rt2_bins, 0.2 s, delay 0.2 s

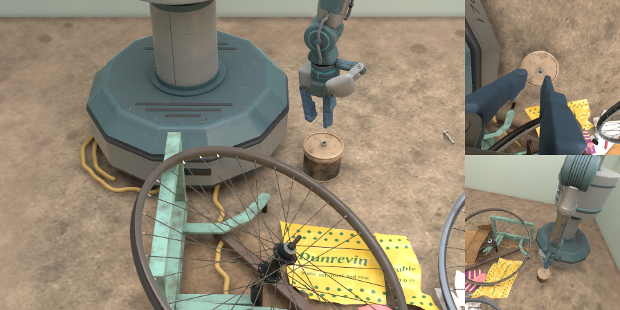R 149 349 167, 5 8 -100, 49 86 10, 28. Camera 1488 171 1285, -73 -3 -68, -2 100 -2

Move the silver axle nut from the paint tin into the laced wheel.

0 129 129 121 128 128 128 174
